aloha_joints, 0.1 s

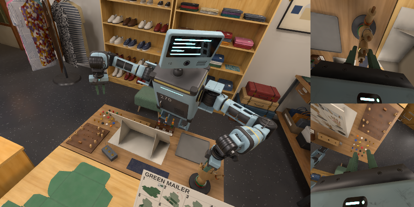R joints 151 69 -103 107 -72 106 -10, 429 -389 1119, 0 0 -100, 76 -65 0, 26. L joints 115 75 -86 112 97 -89 -47, 440 381 971, 1 -13 -99, 99 11 0, 32. Torso joints 422. Base. Camera 998 307 1703, -71 -36 -60, -51 85 10
[2.008, 1.313, -1.505, 1.949, 1.691, -1.546, -0.825, 0.29, 2.633, 1.198, -1.805, 1.863, -1.252, 1.842, -0.178, 0.24, 0.422, 0.000, 0.000, 0.000]

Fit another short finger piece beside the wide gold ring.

[2.030, 1.313, -1.483, 1.943, 1.712, -1.585, -0.827, 0.34, 2.633, 1.199, -1.805, 1.863, -1.252, 1.842, -0.178, 0.24, 0.422, 0.000, 0.000, 0.000]
